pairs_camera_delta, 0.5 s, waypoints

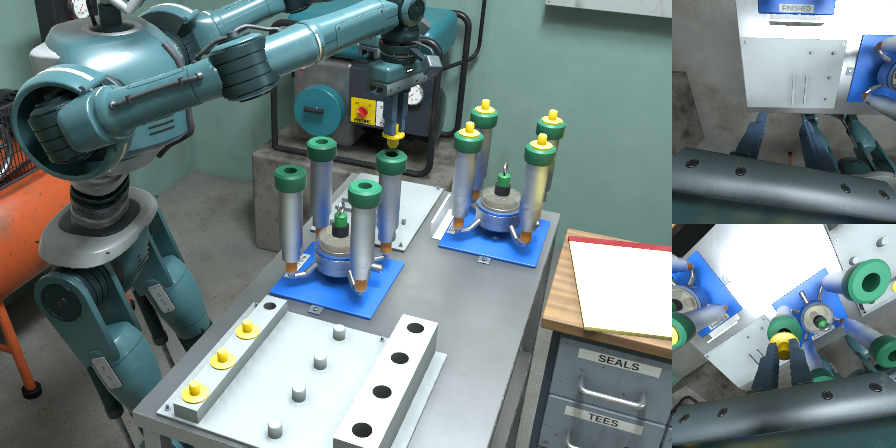R 102 -172 1296, -2 87 49, -68 35 -65, 14. L 93 -290 1545, -1 87 49, -56 40 -73, 42. Base. Camera 783, 2 -87 -49

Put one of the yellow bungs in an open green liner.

R: position x=-1 y=+13 z=+7 rotation rx=+0.3 ry=-0.7 rz=-0.9 grip=-14 | L: position x=+0 y=+0 z=+0 | base forward=+0 left=+0 turn_left=+0.0
